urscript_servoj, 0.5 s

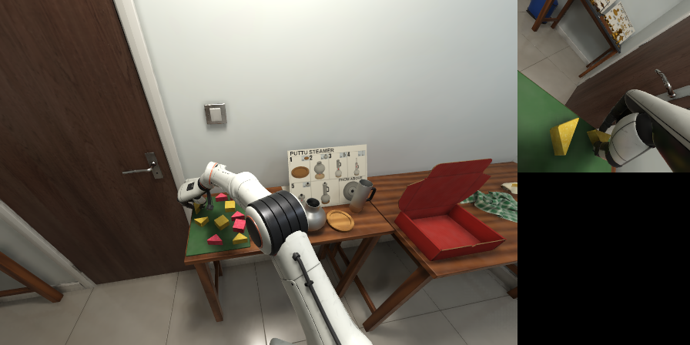R joints -45 49 66 32 42 -106, 568 640 843, 32 11 -94, -26 97 3, 9, tips 21 44 177, 22 86 179, 9 62 98, -14 57 87, -30 56 78. Torso joints 440. Camera 26 182 1522, 78 21 -59, 26 -97 0
servoj([-0.7928, 0.8581, 1.1486, 0.5572, 0.7295, -1.8426])
rq_move(239)
set_thumb([0.021, 0.044, 0.177])
set_index([0.022, 0.086, 0.179])
set_middle([0.009, 0.062, 0.098])
set_ring([-0.014, 0.057, 0.087])
set_little([-0.030, 0.056, 0.078])
set_torso([0.440])

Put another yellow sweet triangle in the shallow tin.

servoj([-0.7936, 0.7564, 1.2262, 0.4848, 0.6782, -1.6674])
rq_move(255)
set_thumb([0.022, 0.053, 0.175])
set_index([0.023, 0.078, 0.176])
set_middle([0.009, 0.063, 0.090])
set_ring([-0.014, 0.059, 0.080])
set_little([-0.030, 0.058, 0.073])
